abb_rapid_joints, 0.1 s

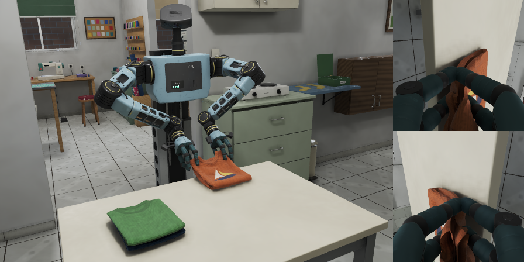R joints 79 43 -123 121 0 -70 -68, 494 -140 53, 81 4 -58, -58 -2 -81, 0, tips 19 -1 131, 19 7 133, -19 8 133, -19 -11 132. L joints 91 8 -132 109 -157 80 132, 486 29 51, 81 3 -59, 59 3 81, 0, tips 18 2 131, 19 -7 133, -19 -11 132, -19 10 132. Torso joints 709. Base. Camera 1625 -630 548, -88 40 -27, 42 91 -4
T_ROB_R: MoveAbsJ [79.2,43.4,-122.9,120.8,-0.3,-69.8,-68.1], vmax, fine, tool0;
T_ROB_R: g_MoveTo 0.0;
T_ROB_R: Set_thumb [18.6,-1.5,131.5];
T_ROB_R: Set_index [18.6,7.5,132.6];
T_ROB_R: Set_middle [-18.6,7.5,132.7];
T_ROB_R: Set_ring [-18.6,-11.1,132.3];
T_ROB_L: MoveAbsJ [90.5,7.6,-132.0,108.6,-156.6,79.8,132.3], vmax, fine, tool0;
T_ROB_L: g_MoveTo 0.0;
T_ROB_L: Set_thumb [18.5,2.2,130.8];
T_ROB_L: Set_index [18.6,-6.8,132.5];
T_ROB_L: Set_middle [-18.6,-10.6,132.3];
T_ROB_L: Set_ring [-18.6,9.8,132.2];
Set_torso [708.8];
Set_base [0.0,0.0,0.0];

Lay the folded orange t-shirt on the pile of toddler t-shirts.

T_ROB_R: MoveAbsJ [85.6,44.5,-122.0,123.1,8.4,-68.3,-72.0], vmax, fine, tool0;
T_ROB_R: Set_thumb [18.6,26.0,111.7];
T_ROB_R: Set_index [18.6,-33.5,98.7];
T_ROB_R: Set_middle [-18.6,-34.9,98.9];
T_ROB_R: Set_ring [-18.6,31.1,100.6];
T_ROB_L: MoveAbsJ [95.9,9.9,-129.2,110.9,-150.6,77.2,128.1], vmax, fine, tool0;
T_ROB_L: Set_thumb [18.5,-24.4,112.0];
T_ROB_L: Set_index [18.6,34.2,98.5];
T_ROB_L: Set_middle [-18.6,32.4,99.3];
T_ROB_L: Set_ring [-18.6,-33.0,99.2];
Set_torso [707.1];
